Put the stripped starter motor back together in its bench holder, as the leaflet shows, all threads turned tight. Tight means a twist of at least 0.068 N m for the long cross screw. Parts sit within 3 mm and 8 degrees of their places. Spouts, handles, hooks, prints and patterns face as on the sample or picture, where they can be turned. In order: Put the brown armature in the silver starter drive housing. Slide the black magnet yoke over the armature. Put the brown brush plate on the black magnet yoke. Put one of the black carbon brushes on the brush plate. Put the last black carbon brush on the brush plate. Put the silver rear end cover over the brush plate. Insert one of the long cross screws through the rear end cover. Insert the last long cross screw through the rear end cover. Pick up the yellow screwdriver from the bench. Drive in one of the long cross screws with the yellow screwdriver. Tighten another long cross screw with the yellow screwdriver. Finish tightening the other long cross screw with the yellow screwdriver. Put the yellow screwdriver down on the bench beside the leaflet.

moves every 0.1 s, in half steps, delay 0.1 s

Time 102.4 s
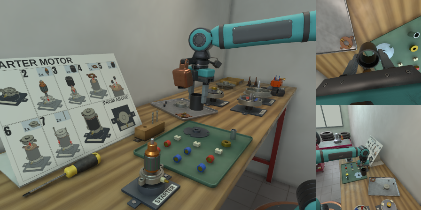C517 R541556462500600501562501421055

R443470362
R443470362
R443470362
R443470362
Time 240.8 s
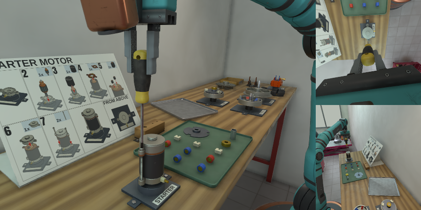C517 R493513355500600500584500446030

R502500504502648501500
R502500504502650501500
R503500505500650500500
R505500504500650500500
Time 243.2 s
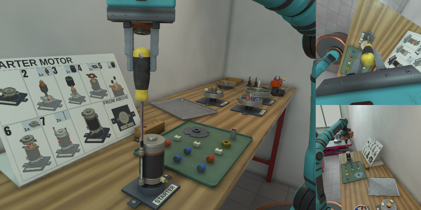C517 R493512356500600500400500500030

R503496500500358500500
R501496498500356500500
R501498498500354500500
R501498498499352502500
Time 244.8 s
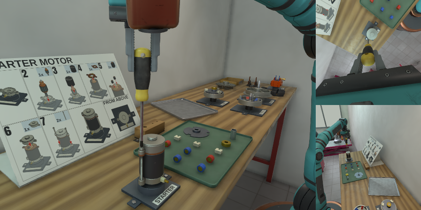C517 R493512355500600500597501524030

R504506501500420500500
R502508501500482500500
R502506501500548500500
R500502500500598500500
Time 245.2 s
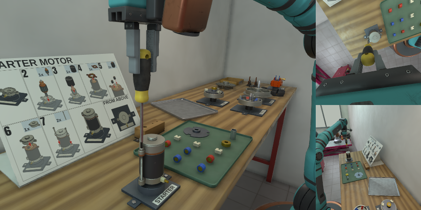C517 R494513355500600500572500569030

R500500500500628500500
R500500500500638500500
R502500501500642500500
R502500501500642500500
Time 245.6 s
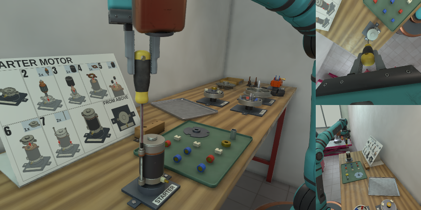C517 R493513355500600500599500515030

R500500503500646500500
R500500503500648500500
R500500503500648500500
R502500504500650500500
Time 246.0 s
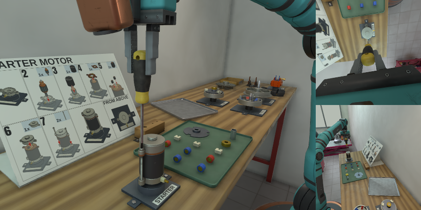C517 R493513355500600500579500439030

R503500503500650500500
R503500503500650500500
R503500503500650500500
R503500503500650500500
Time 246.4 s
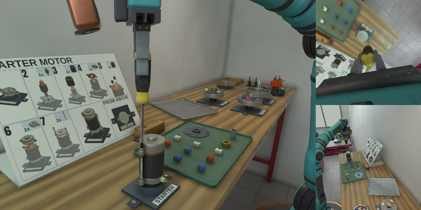C517 R493513355500600500508500400030

R505500504500648500500
R505500504500646500500
R505500504500646500500
R504500501500644500500
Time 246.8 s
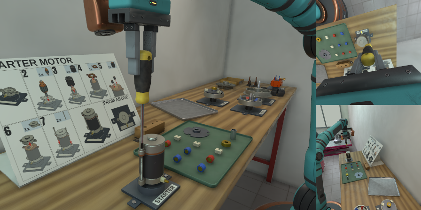C517 R493513355500600500431500427030

R504500501501644498500
R504500501500644500500
R504500501498644499500
R506500502500642500500
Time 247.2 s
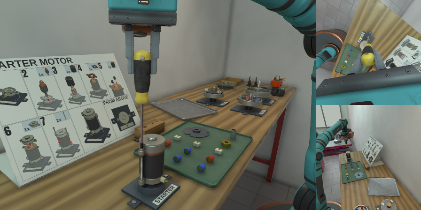C517 R493513355500600500400500499030

R506500500500642500500
R506500500500614500500
R504500501500572500500
hold
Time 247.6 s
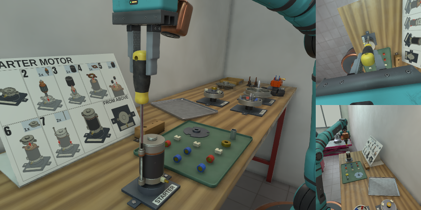C517 R494513355499600500428499569030

hold
hold
hold
R502494501
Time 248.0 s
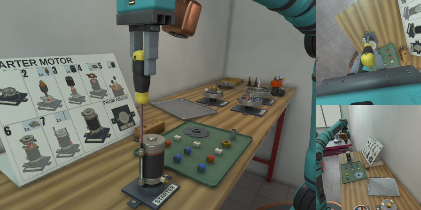C517 R494513355500600500438500579030

R502488501500494500500
R502488501500456500500
R503490503500412500500
R503494503500378500500
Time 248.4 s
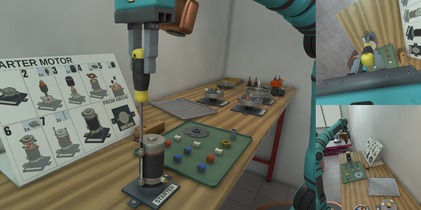C517 R493512355500600500429500571030

R500496503500364500500
R500496503500360500500
R499496502499360502500
R500496500499360502500
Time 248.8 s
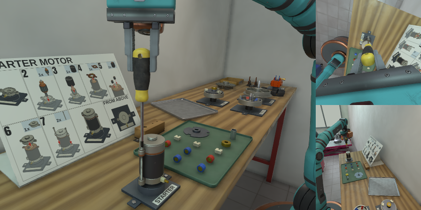C517 R493512356500600500400500503030

R500496500500360503500
R501496498502358501500
R501496498502356501500
R501496498500354500500
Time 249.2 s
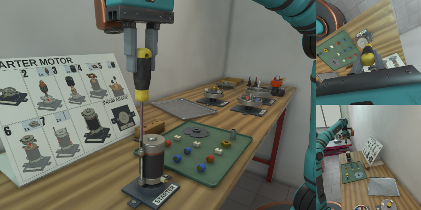C517 R493512355500600500428500431030

R503496500500352500500
R504496498500352500500
R504496498500352500500
R504496498498352499500
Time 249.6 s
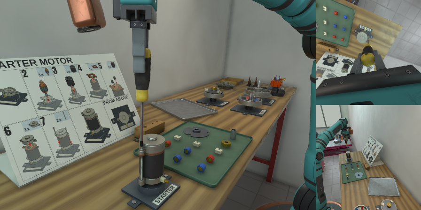C517 R493512355500600501503501400030

R504498498498352499500
R506498500498350499500
R506498500499352502500
R507496501499354502500
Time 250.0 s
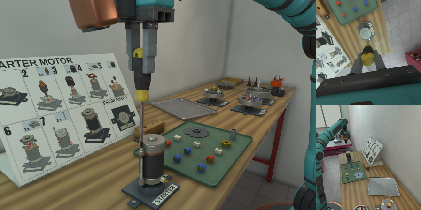C517 R493512355500600500576500435030

R506496502500358500500
R504496501500358500500
R504496501500358500500
R504496501500358500500
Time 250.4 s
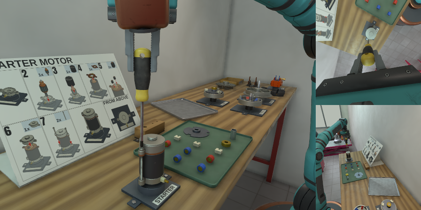C517 R493512355500600500599500511030

R506498502500372500500
R506504502500412500500
R504508501500466500500
R502506501501536498500
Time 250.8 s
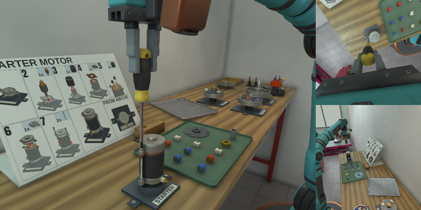C517 R494512355500600500573500569030

R500502500500590500500
R500500500500624500500
R500500500500636500500
R502500501500642500500
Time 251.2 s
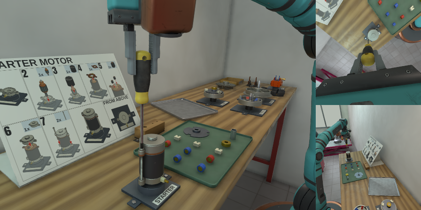C517 R493513355500600500596500529030

R500500500500642500500
R500500503500644500500
R500500503500646500500
R500500503500648500500
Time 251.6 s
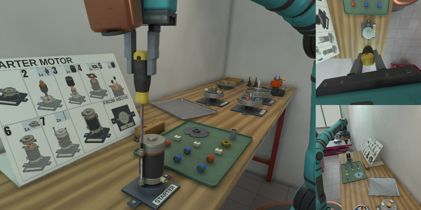C517 R493513355500600500587500451030

R500500503500650500500
R502500504500650500500
R502500504500650500500
R503500503500650500500
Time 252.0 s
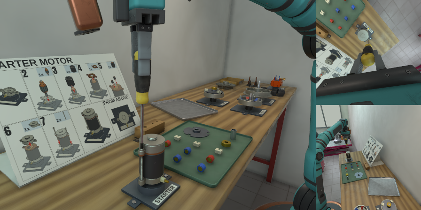C517 R493513355500600500522500403030

R503500503500650500500
R505500504500650500500
R505500504500648500500
R505500504500646500500
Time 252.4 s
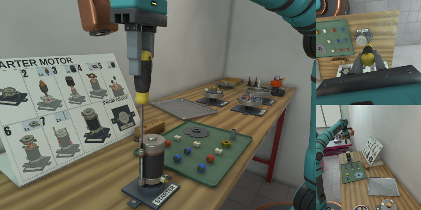C517 R493513355500600500442500418030

R504500501501644498500
R504500501500642500500
R504500501500642500500
R506500502500642500500
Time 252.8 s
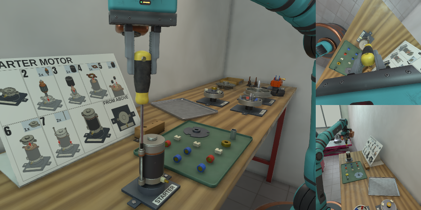C517 R493513356500600500401500485030

R504500501498642499500
R504500501498644499500
R504498501500624500500
R504492501500582500500
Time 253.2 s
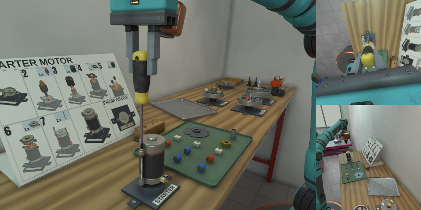C517 R493513356500600500420500560030

R504488501500520500500
R503488503500450500500
R502490501500398500500
R500494503500368500500
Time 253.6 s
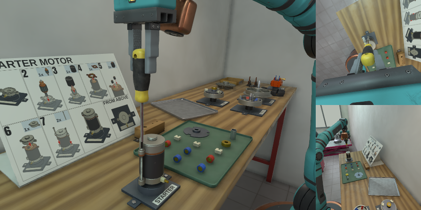C517 R494512356500600500425500566030

R500496503500360500500
R500496503499356502500
R500496500499356502500
R500496500499356502500
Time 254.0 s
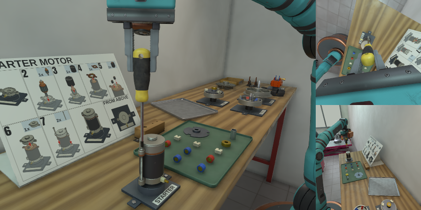C517 R493512356500600500400500493030

R501496498502356501500
R501496498502354501500
R501496498499354502500
R501496498499354502500
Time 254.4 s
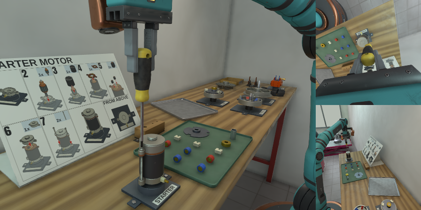C517 R493512355500600501437500423030

R503498500500356500500
R504496498500356500500
R504496498500356500500
R504496498500356500500
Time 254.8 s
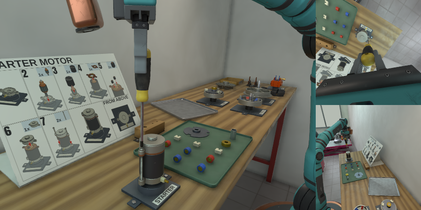C517 R493512355500600501513501401030

R506498500500376500500
R506498500498418499500
hold
R502496501
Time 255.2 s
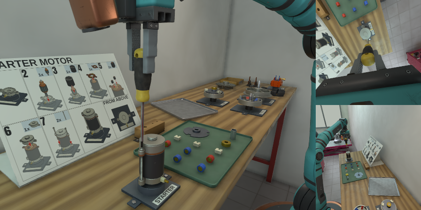C517 R493512355500600500569500428030

R502496501500496500500
hold
hold
R504502501
R504506501499506502500
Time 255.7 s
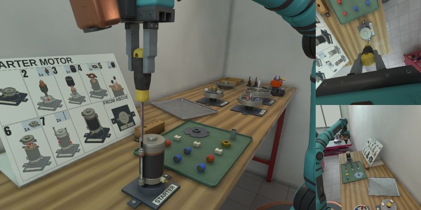C517 R493512355500600500572500430030

R503506503499542502500
R502502504500586500500
R500500503500618500500
R500500503500632500500
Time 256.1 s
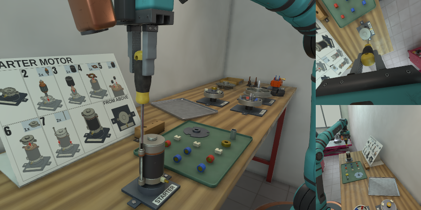C517 R493513355500600500557500418030

R503500503500636500500
R503500503500630500500
R503500503500596500500
hold
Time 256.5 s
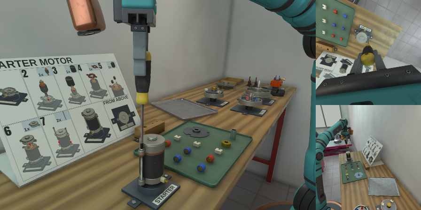C517 R493513355500600500495500400030

hold
hold
hold
hold
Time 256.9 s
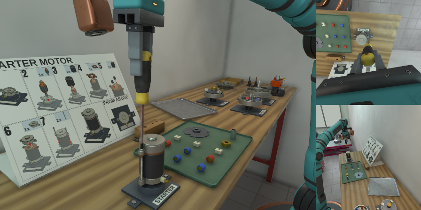C517 R493513355500600500464500407030

R503500503500544500500
R503500503500588500500
R505500504500622500500
R505500504500634500500
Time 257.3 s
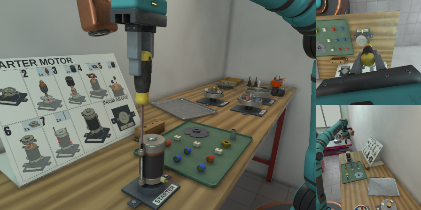C517 R493513355500600500446500416030

R506500502500638500500
R506500502500632500500
R504500501500596500500
R504500501500554500500
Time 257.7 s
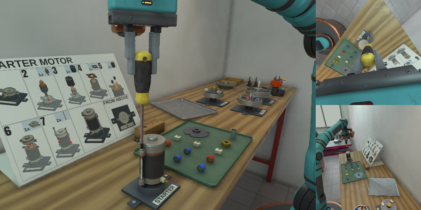C517 R493513356499600500403499475030

hold
hold
hold
hold
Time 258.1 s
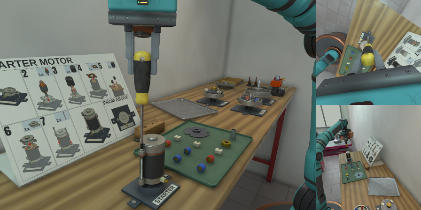C517 R493513356499600500400499498030

R502500501500534500500
R504500501500568500500
R504500501500596500500
R504500501500606500500
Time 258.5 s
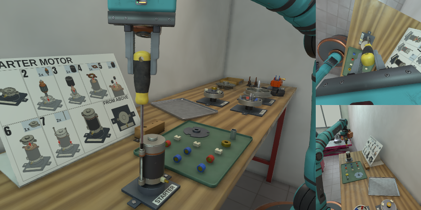C517 R493513356500600500401500513030

R504500501498608499500
R504500501498604499500
R504494501500576500500
R503488500500538500500
